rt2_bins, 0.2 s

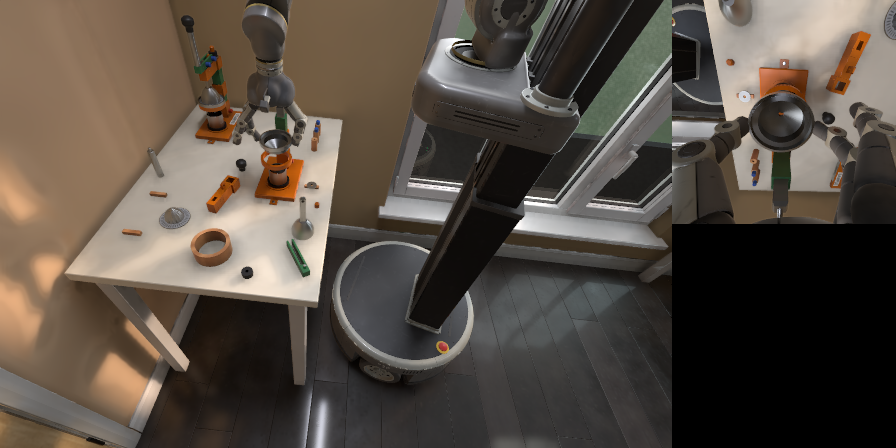R 500 107 941, 2 -3 -100, 96 27 1, 82, tips 0 -57 176, 30 95 177, 0 48 178, -30 95 176. Base. Camera 113 766 1426, 18 -65 -74, -93 -35 8

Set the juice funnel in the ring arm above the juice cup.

0 128 128 123 128 128 128 143 128 128 128 128 128 128 128 128 128 128 128 128 128 128 128
